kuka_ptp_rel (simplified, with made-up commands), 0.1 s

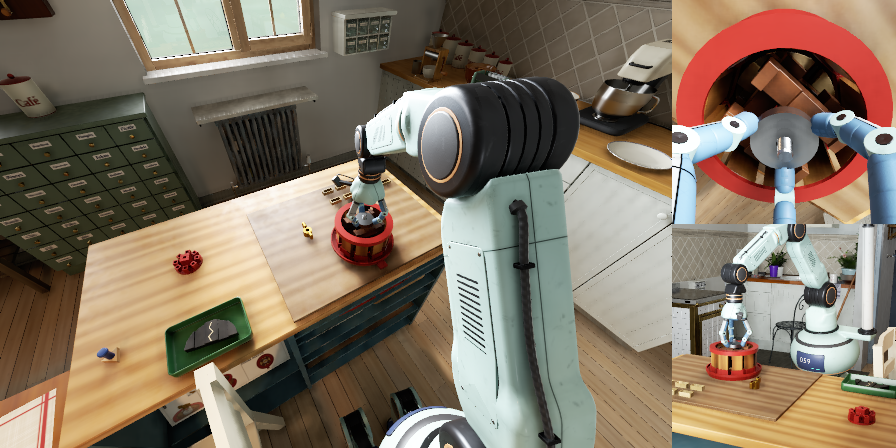R joints 8 26 89 2 55 61, 516 -69 127, 0 0 -100, 35 -94 0, 48, tips 0 -32 146, 27 17 146, -28 17 146. Torso joints 237. Base. Camera 50 184 664, 64 -22 -73, -33 -94 0

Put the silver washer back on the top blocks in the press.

GRIP(51.5)
SET_thumb({thumb_x 0.0, thumb_y -1.9, thumb_z 0.2})
SET_index({index_x 1.8, index_y 1.6, index_z 0.2})
SET_middle({middle_x -2.3, middle_y 1.1, middle_z 0.2})
